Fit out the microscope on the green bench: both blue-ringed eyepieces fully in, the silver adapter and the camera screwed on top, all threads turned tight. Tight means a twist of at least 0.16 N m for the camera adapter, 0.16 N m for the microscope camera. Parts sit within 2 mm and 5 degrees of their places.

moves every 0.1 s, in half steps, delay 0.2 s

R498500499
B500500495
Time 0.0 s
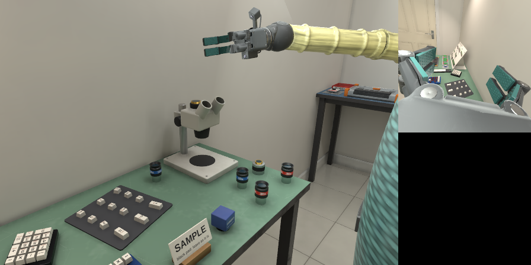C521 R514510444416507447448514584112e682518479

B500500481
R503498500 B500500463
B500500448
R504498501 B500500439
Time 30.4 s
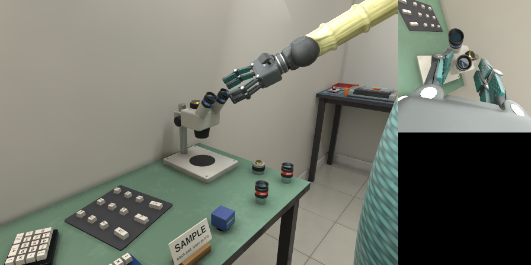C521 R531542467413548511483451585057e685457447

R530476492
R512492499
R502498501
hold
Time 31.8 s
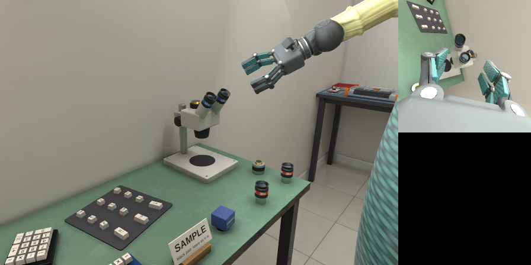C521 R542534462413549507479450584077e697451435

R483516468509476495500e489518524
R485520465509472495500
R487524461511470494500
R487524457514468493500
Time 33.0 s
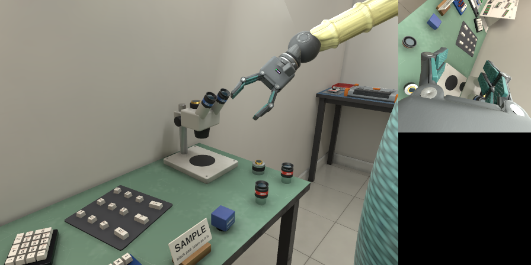C521 R536550438430564468429438533078e685463452

R512542477522456495500e477544538
R514542482522456495500e478544534
R516542489522456495500e478546534
R515542496522458495500e478548534
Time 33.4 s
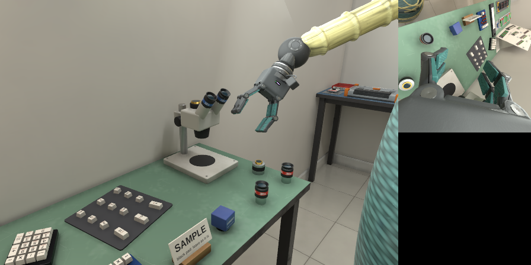C521 R538559432446573458421439497078e681472460

R516542503525458494500e479548532
R517540510525460494500e481548529
R515538515524462495500e481550527
R515538520522466495500e482550525
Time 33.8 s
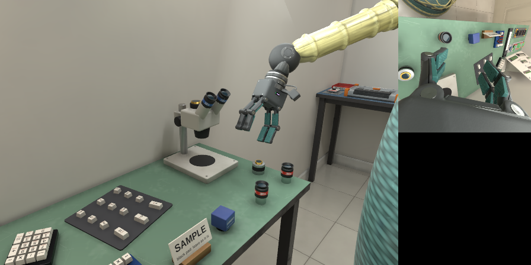C521 R542568431463582457425446462078e676482468

R515536526523468493500e485548524
R513532530524468495500e487546520
R512530532524470495500e487546518
R511528534522474495500e488546517
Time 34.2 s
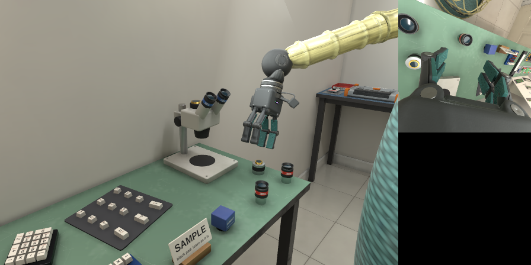C521 R546576436478590464437458434078e673493473

R510526537520478494500e491544516
R508524536520480494500e492542514
R508520536520482494500e492538512
R508516536518484493500e493536510
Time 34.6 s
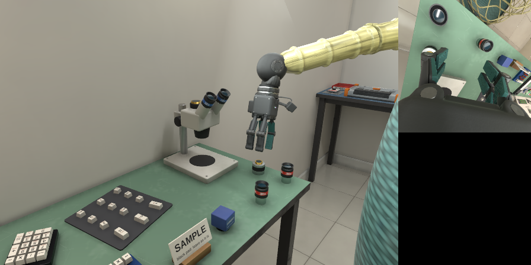C521 R548582444488596475451473417078e671503477

R507514534518486495500e494534508
R506514531515488496500e497532507
R507510529513488495500e499528506
R506508527513490495500e498524505
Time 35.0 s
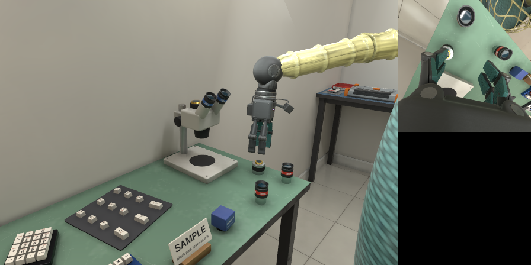C521 R550586452494599488462486409078e670511479

R505508522511494496500e498520504
R503506517508494497500e497516503
R503504512508496497500e501512503
R502502510505498498500e499510502
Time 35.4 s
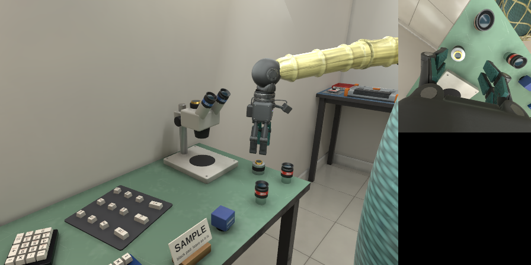C521 R552588458498600496468496405078e670517480

R501500507503498499500e502508501
hold
hold
hold
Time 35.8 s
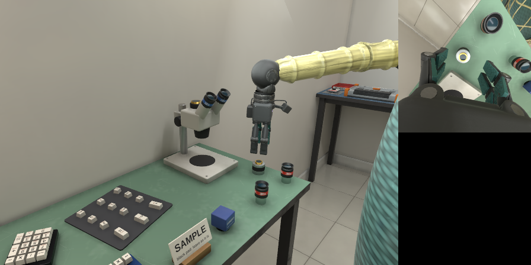C521 R552589460500600499470499404078e670519481

hold
R500506500500500500487
R499516502
R499534502
R499552502503500499500
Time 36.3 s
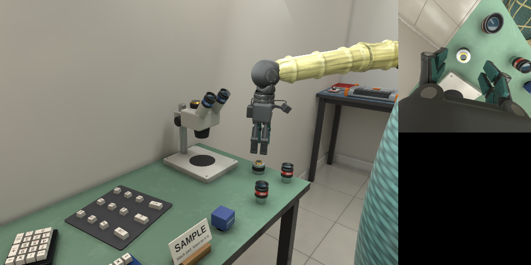C521 R552589460500600500471500404077e670519481

R499560502e493530506
R499558502
R502548501
R500536500
